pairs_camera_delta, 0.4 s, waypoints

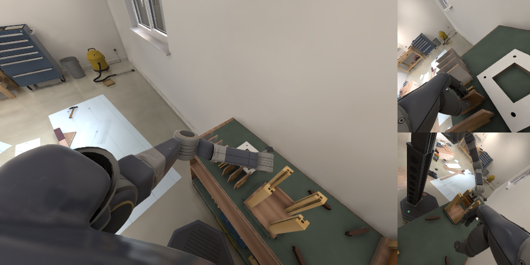R 560 281 241, 0 65 76, -84 -41 36, 44, tips 15 17 124, 24 76 125, 6 76 125, -10 40 66, -21 39 59. L 191 166 722, 1 64 77, 57 63 -53, 2, tips 15 -38 124, 24 -55 126, 7 -55 125, -10 -40 63, -21 -39 56. Base. Camera 753, 0 -65 -76

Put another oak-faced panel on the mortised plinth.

R: position x=+0 y=+0 z=+0 grip=+1 thumb thumb_x=+0 thumb_y=+0 thumb_z=+0 index index_x=+0 index_y=+0 index_z=+0 middle middle_x=+0 middle_y=+0 middle_z=+0 ring ring_x=+0 ring_y=+0 ring_z=+0 little little_x=+0 little_y=+0 little_z=+0 | L: position x=+0 y=-10 z=-11 rotation rx=+0.0 ry=+0.3 rz=+0.5 grip=-2 thumb thumb_x=+2 thumb_y=-17 thumb_z=-6 index index_x=-2 index_y=+9 index_z=-4 middle middle_x=-1 middle_y=+8 middle_z=-4 ring ring_x=+0 ring_y=+0 ring_z=-4 little little_x=+0 little_y=-1 little_z=-3 | base forward=+0 left=+0 turn_left=+0.0
